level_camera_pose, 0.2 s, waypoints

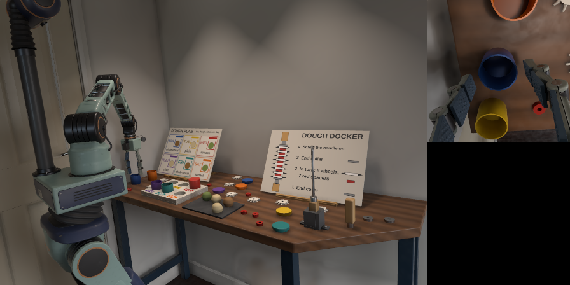R -477 398 1609, 0 100 0, 88 0 -47, 72. Base. Camera 472, -1 17 99, 100 8 0
R381599652500600500588500453072 B500500500

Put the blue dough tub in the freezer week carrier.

R381606652500600502588500453049
